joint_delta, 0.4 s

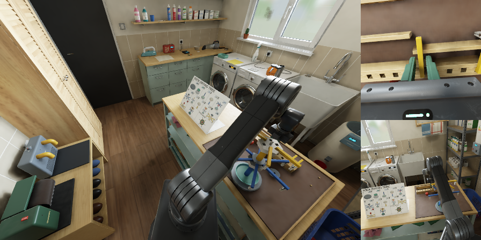R joints 45 61 56 0 62 10, 477 -505 57, 0 0 -100, -81 -58 0, 21. Torso joints 525. Base. Camera -86 8 712, 73 10 -68, 13 -99 0

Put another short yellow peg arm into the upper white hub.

R500501498500502500479 B500500500
